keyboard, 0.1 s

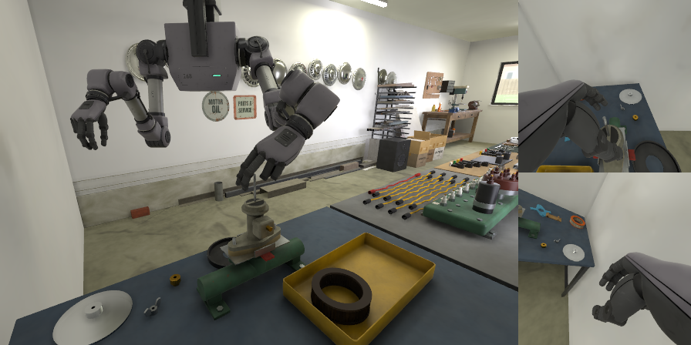R -518 139 779, 0 100 0, -5 0 -100, 36, tips 15 21 124, 23 72 126, 5 72 125, -11 40 66, -27 38 59. L -10 181 543, -39 89 22, 57 4 82, 78, tips 15 0 125, 25 -93 126, 5 -93 125, -11 -40 66, -27 -38 59. Base. Camera 466, 0 30 96, 100 1 0

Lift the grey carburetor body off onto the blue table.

R> x1 L> f9
